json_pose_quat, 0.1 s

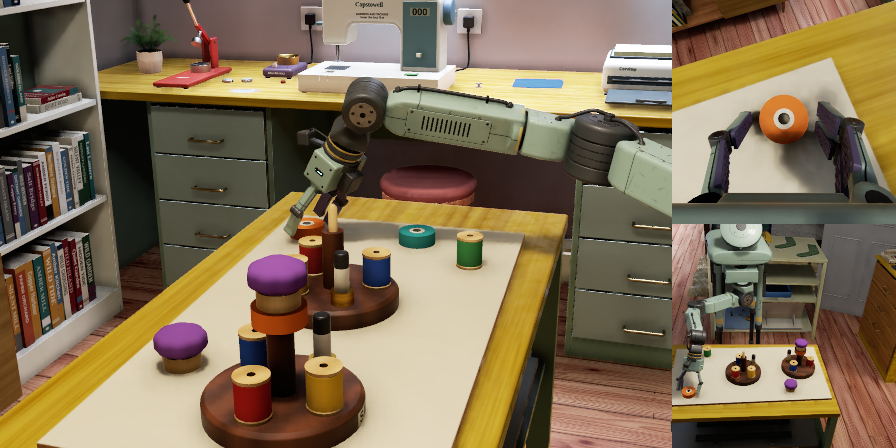R 909 -342 41, 45 -22 -87, -44 -90 0, 80. Base. Camera 562 1062 537, 20 -92 -33, -98 -20 -2
{"arm": {"position": [0.909, -0.342, 0.041], "rotation": [0.060, 0.941, -0.220, 0.251], "gripper": 0.080}, "base": [0.000, 0.000, 0.000]}

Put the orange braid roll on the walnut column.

{"arm": {"position": [0.911, -0.343, 0.039], "rotation": [0.062, 0.940, -0.219, 0.254]}}
